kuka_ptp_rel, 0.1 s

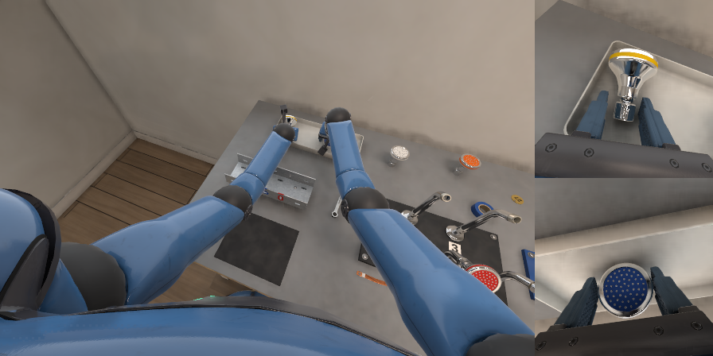R joints -11 47 45 -11 -67 24, 776 -123 32, 44 -9 -89, 20 98 0, 72. L joints -16 40 48 -18 -43 -155, 798 63 24, 73 1 -68, 2 -100 0, 43. Torso joints 615. Base. Camera 99 13 728, 54 10 -84, 19 -98 0

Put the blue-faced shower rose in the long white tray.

R: PTP_REL {A1 -0.01, A2 -0.05, A3 0.12, A4 0.00, A5 -0.06, A6 0.00}
R: GRIP(79.0)
L: PTP_REL {A1 0.00, A2 -0.05, A3 0.11, A4 0.01, A5 -0.05, A6 -0.02}
L: GRIP(44.4)
